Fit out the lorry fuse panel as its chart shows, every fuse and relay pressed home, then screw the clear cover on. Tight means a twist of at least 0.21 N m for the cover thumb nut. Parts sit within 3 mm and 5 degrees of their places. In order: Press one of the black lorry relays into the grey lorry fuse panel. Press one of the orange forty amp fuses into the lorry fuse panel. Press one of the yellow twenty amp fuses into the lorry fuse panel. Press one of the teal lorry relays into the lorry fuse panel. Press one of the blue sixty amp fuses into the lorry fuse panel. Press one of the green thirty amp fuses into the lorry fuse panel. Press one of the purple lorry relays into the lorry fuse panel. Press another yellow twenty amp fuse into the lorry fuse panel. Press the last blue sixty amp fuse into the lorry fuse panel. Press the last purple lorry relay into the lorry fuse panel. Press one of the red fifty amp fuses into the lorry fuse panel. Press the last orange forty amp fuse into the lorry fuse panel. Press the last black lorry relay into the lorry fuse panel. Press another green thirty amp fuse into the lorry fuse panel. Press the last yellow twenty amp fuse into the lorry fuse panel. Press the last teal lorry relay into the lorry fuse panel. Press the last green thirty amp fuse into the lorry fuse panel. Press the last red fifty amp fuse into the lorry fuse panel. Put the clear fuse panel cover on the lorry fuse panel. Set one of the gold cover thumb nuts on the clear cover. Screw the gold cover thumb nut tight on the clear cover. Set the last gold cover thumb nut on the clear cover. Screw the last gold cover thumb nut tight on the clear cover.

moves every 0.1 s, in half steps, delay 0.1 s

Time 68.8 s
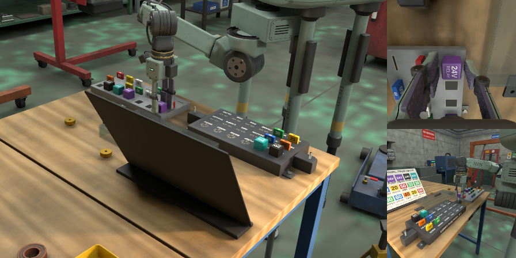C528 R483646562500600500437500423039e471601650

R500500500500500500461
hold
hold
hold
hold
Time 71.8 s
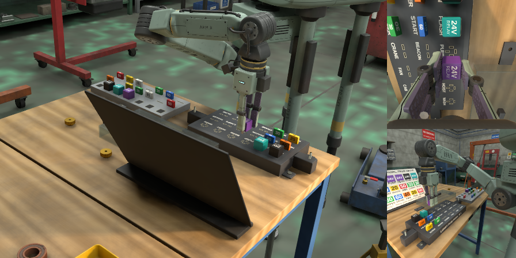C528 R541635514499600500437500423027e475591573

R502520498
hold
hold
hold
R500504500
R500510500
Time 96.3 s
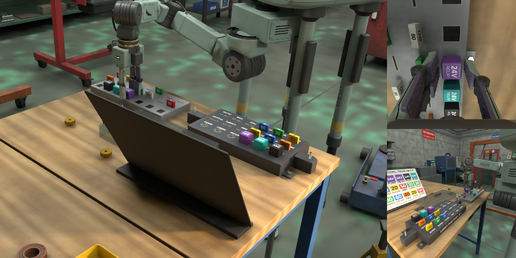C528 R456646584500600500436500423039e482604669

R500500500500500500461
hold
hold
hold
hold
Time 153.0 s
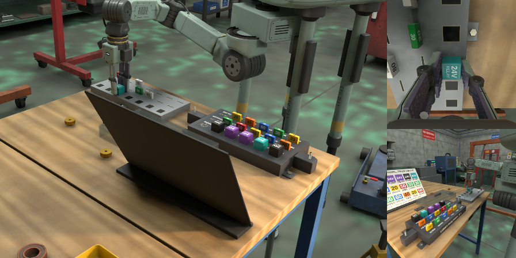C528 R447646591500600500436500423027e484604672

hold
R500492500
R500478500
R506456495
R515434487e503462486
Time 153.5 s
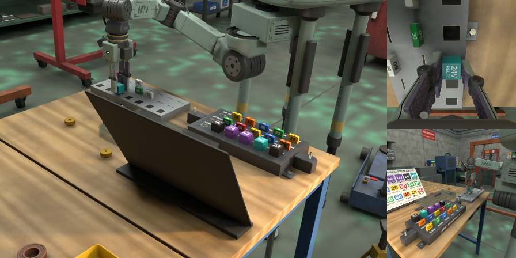C528 R447643591500600500436500423027e484602671

R533428471e502454480
R556444453e495458472
R573466439e491464469
R580486434e489468467
R582496430e487470463
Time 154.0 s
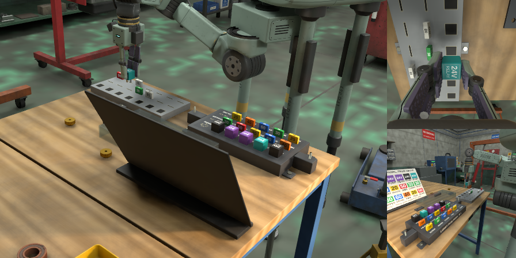C528 R461629580499600500436500423027e483591663

R582500430e486470457
R582502430e473486448
R582502432e462500439
R582502432498498498500e457506430
R582500430e461502421
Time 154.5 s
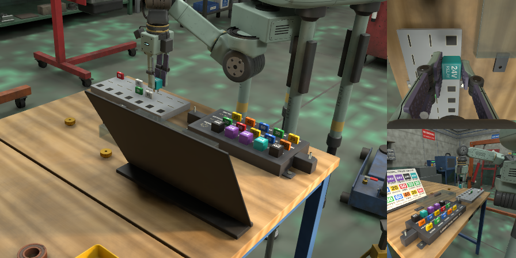C528 R483629562499600501436500423027e476587648

R582500430e461504409
R580500430e469498404
R578504433e475502400
R580508432e480502395
R569522441e483512405
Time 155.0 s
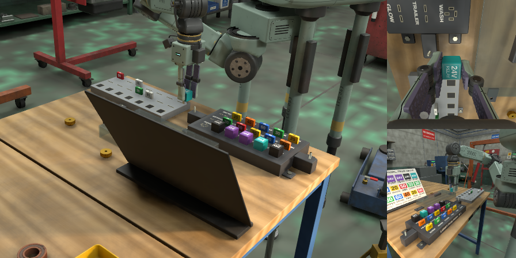C528 R506629544500600500437500423027e468587621

R546536460e481532427
R528542477e484534455
R509532491
R502520500
hold
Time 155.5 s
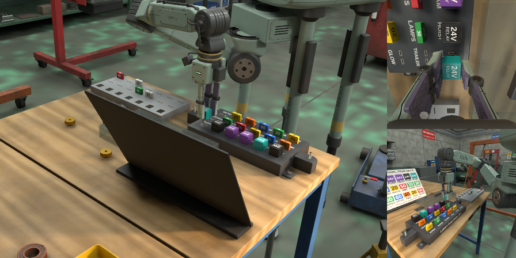C528 R515637536500600500436500423027e465592610

hold
hold
R500504500
R500510500
R500518500
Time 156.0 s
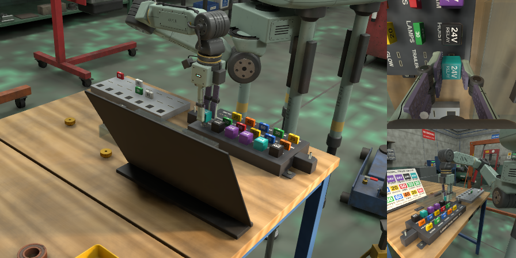C528 R515639536500600500436500423027e465593610

R500526500
R500534500
R500540500
R498540500
hold
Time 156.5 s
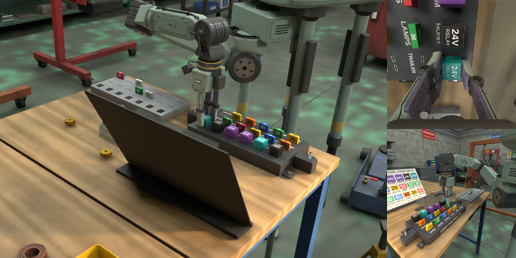C528 R515643536500600499436499423027e464595610

hold
R498516500e500500504
R500500500e502492504
R500496500
hold
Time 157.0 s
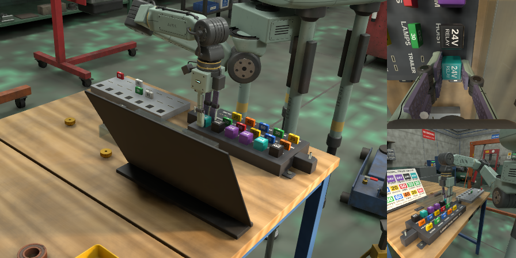C528 R515643536500600500436500423027e464594610

hold
R500496500500500500512
hold
hold
hold
hold
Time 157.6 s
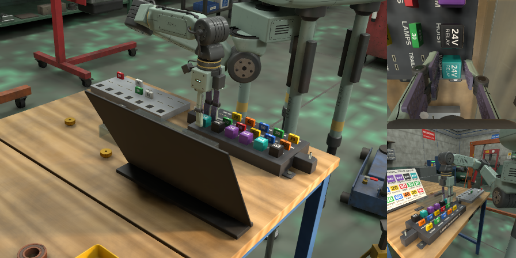C528 R515642536500600500436500423039e464594610

hold
R500492500
R500476500
R487462513
R465456537
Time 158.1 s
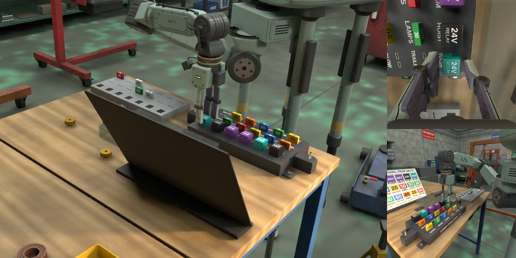C528 R515638536500600500437500423039e465593610

R443462561500500500482e499514580
R433480577e501526596
R427494583e512522611
R428500585e529508618
R426502587e545496622
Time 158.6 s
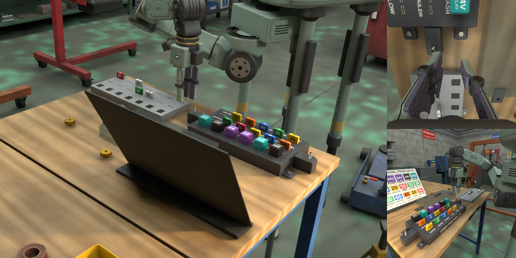C528 R496632557500600499436499423020e467597639

R426502585e546504610
R425500583e553500598
R424500585e563492593
R428502585502502502500e559496577
R427506583e559498569
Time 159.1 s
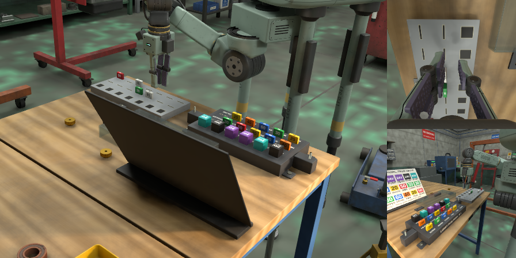C528 R476632580500600499436500423021e482598666

R434514572e553496555
R445526561e538510543
R463532540
R482530518
R496520504
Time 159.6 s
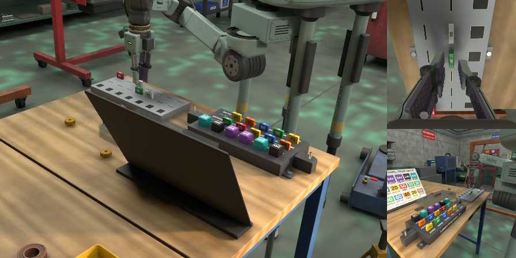C528 R463638593500600500436500423021e490601676

R502510498
hold
R500500500
hold
R500508500
R500524500
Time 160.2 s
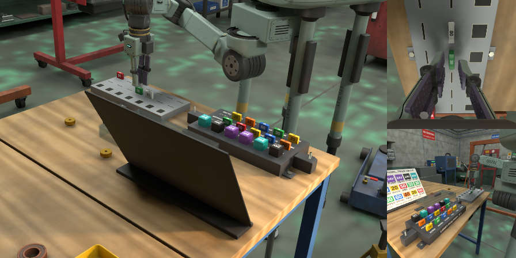C528 R463640593500600500436500423021e490602677

R500532500
R500526500
R500516500
Re504496504
hold
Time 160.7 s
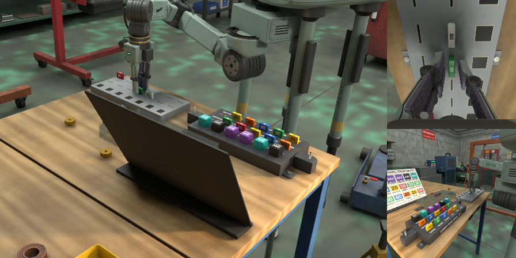C528 R463646593500600500436500423021e490605677

hold
R500500500500500500479
hold
hold
hold
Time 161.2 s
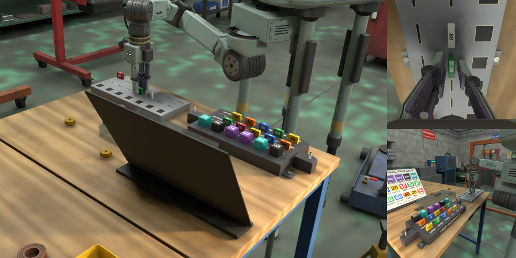C528 R463646593500600500436500423012e490605678

hold
hold
hold
hold
hold
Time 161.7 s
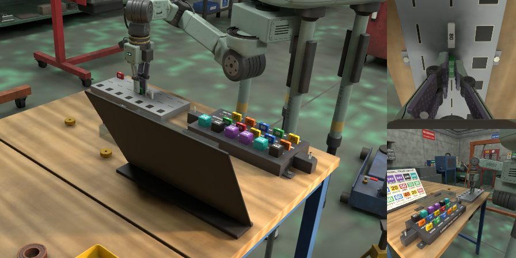C528 R463646593500600500436500423008e490605678

hold
R500492500
R500480500
R506458495
R515434487
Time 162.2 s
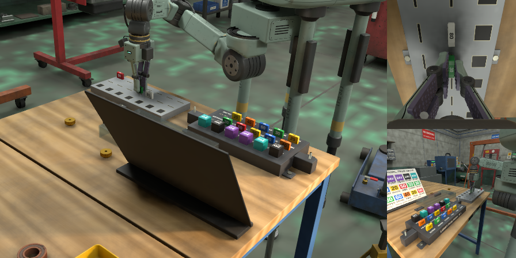C528 R463643593500600500436500423008e490603677

R531430471e496450474
R556444453e495444466
R573464439e488450461
R578486433e484458455
R580498432
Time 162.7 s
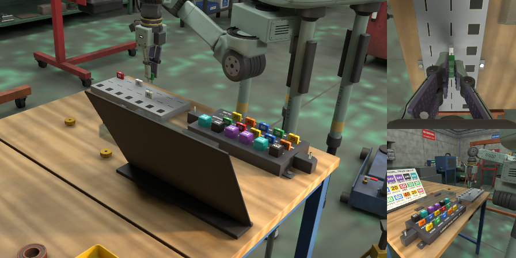C528 R477628582499600500436499423008e488589667

R582502430e460484439
R584502430500498498500e443500425
R582502432e442504415
R580500432e445504405
R584500430498500498500e450502392
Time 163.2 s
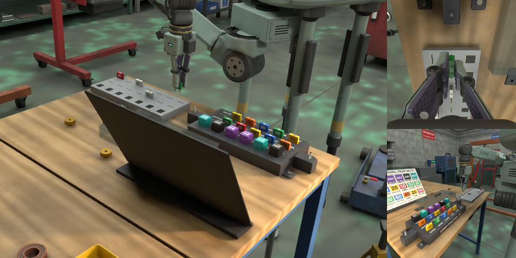C528 R499628564499600501436500423008e475586645

R580504432e460502389
R580510432e467504383
R569520441e474514390
R548536457e476528414
R530540475e483528447
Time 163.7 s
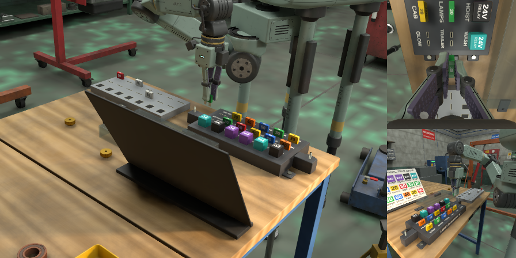C528 R520631547499600500436500423008e467589616

R513534491e490518481
R502520498e496508498
R498508500
hold
hold
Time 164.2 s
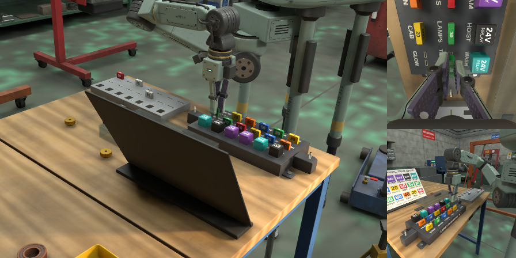C528 R522638545500600500436500423008e466591614

hold
R500504500
R500510500
R500520500
R500528500
R500534500
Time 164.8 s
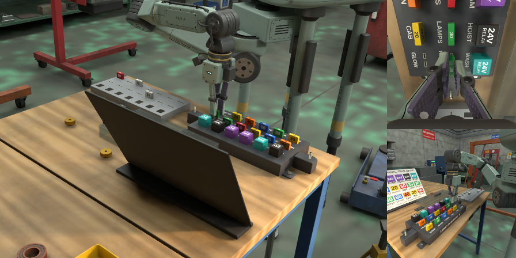C528 R522641545500600500436500423008e465593614

R500542500
R500538500
R500534500
hold
hold
R500516500
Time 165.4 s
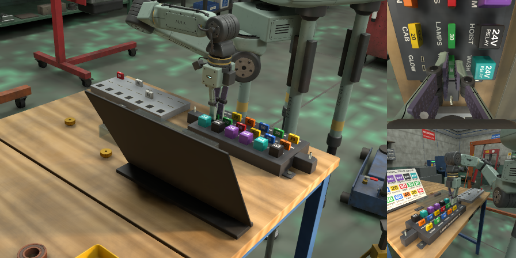C528 R522642545500600499436499423008e464593613

R500500500e502494504
R500496500
hold
hold
R500494500500500500513
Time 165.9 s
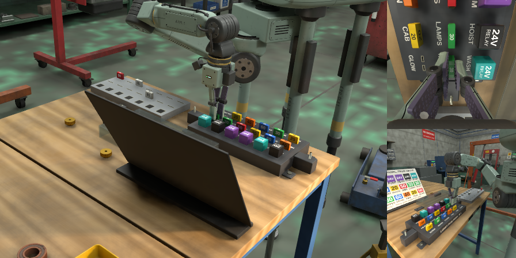C528 R522642545500600500437500423008e465593614

hold
R500496500
hold
hold
hold
R500492500
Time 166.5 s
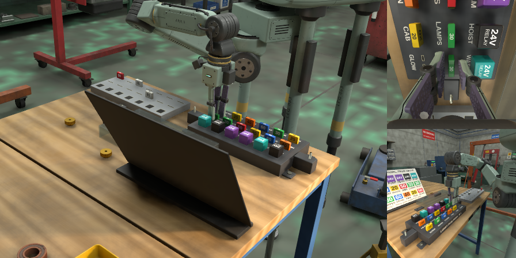C528 R522642545500600500437500423021e465592614

R500478500
R487466513
R465458535
R445462557
R430478571e503534600
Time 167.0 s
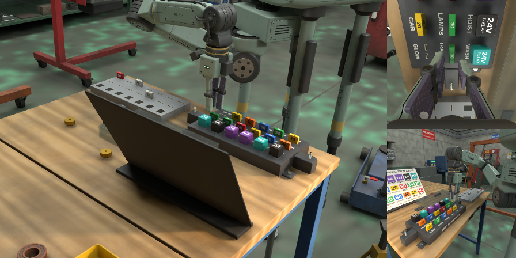C528 R517634550500600500437500423021e465595623

R425494577e521522623
R425500579e538510629
R423502581e559496633
R423500579e563498621
R423500579e568498604
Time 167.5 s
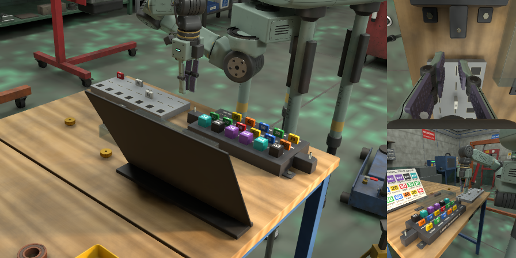C528 R497632571501600499436500423021e476598658

R423500579e570496588
R423500579e569498578
R425500577502500502500e568492564
R421502580e569486556
R423500579e560490545
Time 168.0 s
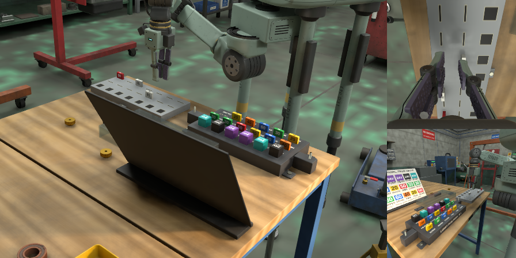C528 R475632592501600500437500423021e495597678

R425500579e543502532
R423500577e540494524
R423502575e532494517
R423504577e517508514
R430514571e507520513
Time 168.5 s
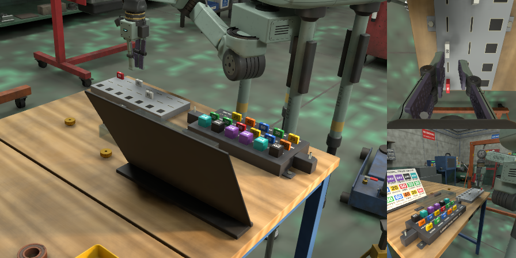C528 R455632613501600500437500423021e504598685

R443528555e511504509
R463534536e514492505
R483528516e508496503
R494520503
hold
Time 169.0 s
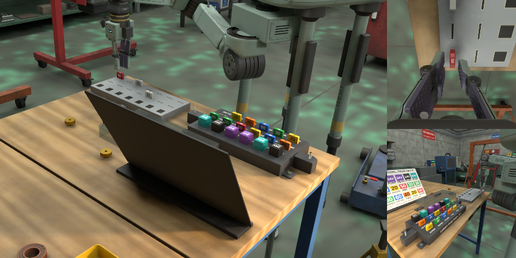C528 R444639624500600500437500423021e506598687

hold
hold
R500516498
R500532498
R500532500
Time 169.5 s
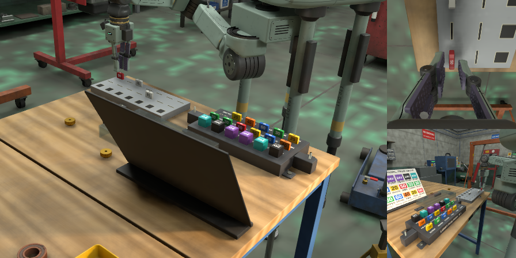C528 R444642624500600500436500423021e506600687

R500522500
hold
hold
R500500500500500500479
hold
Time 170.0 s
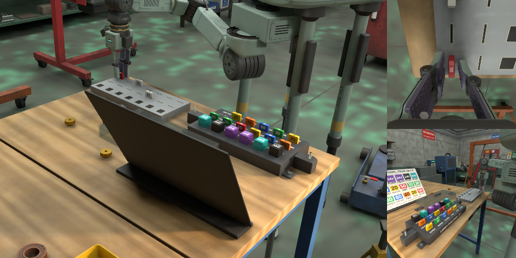C528 R444646624500600500437500423021e505602688

hold
hold
hold
hold
hold
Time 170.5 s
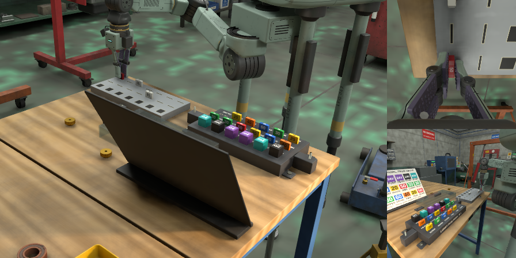C528 R444646624500600500437500423008e505602688

hold
R500498500
R500486500e504486498
R502470498e506478495
R511444491e505470491
